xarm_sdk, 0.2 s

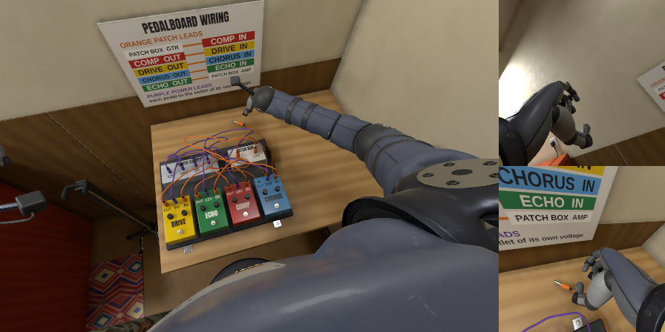R 662 -279 115, 30 30 -90, 69 -72 -1, 13, tips 17 27 106, 18 67 108, 6 44 74, -10 40 66, -21 39 60. L 521 285 439, 86 0 -50, -50 0 -86, 33, tips 15 -13 110, 15 -80 110, 7 -43 74, -10 -40 66, -21 -39 60. Base. Head -25 61. Camera 110 -28 739, 44 -21 -87, -42 -91 0
right.set_servo_cartesian([662.0, -278.8, 114.9, -179.4, -25.4, 43.5])
right.set_gripper_position(117)
right.move_thumb(17.4, 26.9, 106.2)
right.move_index(17.5, 66.6, 107.9)
right.move_middle(6.3, 43.6, 74.2)
right.move_ring(-9.7, 40.4, 66.4)
right.move_little(-21.3, 39.2, 59.7)
left.set_servo_cartesian([520.7, 285.5, 438.6, -120.2, 0.0, -90.0])
left.set_gripper_position(296)
left.move_thumb(14.9, -13.2, 109.7)
left.move_index(15.2, -80.1, 110.4)
left.move_middle(6.6, -43.1, 74.0)
left.move_ring(-9.9, -40.3, 66.2)
left.move_little(-21.5, -38.9, 59.7)
base.move(0.0, 0.0, 0.0)
head.move(-25.0, 60.6)

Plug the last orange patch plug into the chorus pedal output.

right.set_servo_cartesian([662.0, -278.7, 69.3, -179.8, -26.9, 40.0])
right.set_gripper_position(118)
right.move_thumb(17.6, 27.0, 106.6)
right.move_index(17.4, 66.8, 108.2)
right.move_middle(6.3, 43.9, 74.4)
right.move_ring(-10.6, 40.4, 66.4)
right.move_little(-20.9, 38.5, 59.3)
left.set_servo_cartesian([520.5, 285.4, 438.5, -120.1, 0.0, -90.1])
left.set_gripper_position(301)
left.move_thumb(15.0, -13.3, 109.8)
left.move_index(14.7, -80.7, 110.2)
left.move_middle(6.6, -43.1, 74.1)
left.move_ring(-10.0, -40.2, 65.7)
left.move_little(-21.4, -39.1, 59.8)
